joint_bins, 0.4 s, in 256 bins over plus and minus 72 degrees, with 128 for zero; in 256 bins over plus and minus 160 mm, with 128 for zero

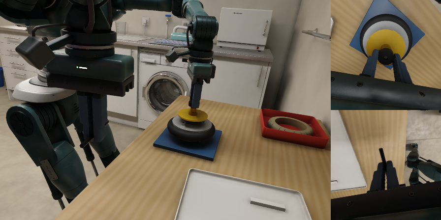R joints 50 97 -56 121 92 -84 115, 317 -430 193, -1 0 -100, -100 0 1, 6. L joints 90 0 -103 76 -86 77 89, 452 -69 133, -1 0 -100, -25 97 0, 30. Torso joints 437. Base. Camera 477 -728 371, -15 91 -38, 98 19 6

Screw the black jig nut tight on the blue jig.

128 128 128 128 128 128 128 0 127 129 130 128 126 129 37 1 128 128 128 128
